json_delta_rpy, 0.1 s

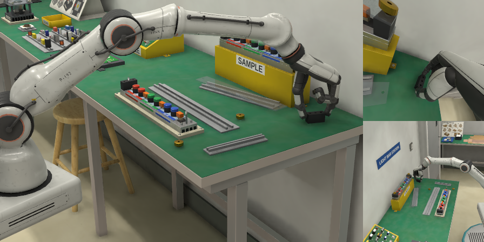R 789 -434 33, 2 -1 -100, 81 -58 2, 31, tips 21 31 177, 22 103 178, 9 62 105, -14 57 94, -31 55 84. Base. Camera -588 -1281 688, 64 66 -39, 71 -71 -3

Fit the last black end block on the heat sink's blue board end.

{"arm": {"grip": 0.21, "thumb": {"thumb_x": 0.1, "thumb_y": -1.0, "thumb_z": 0.1}}}
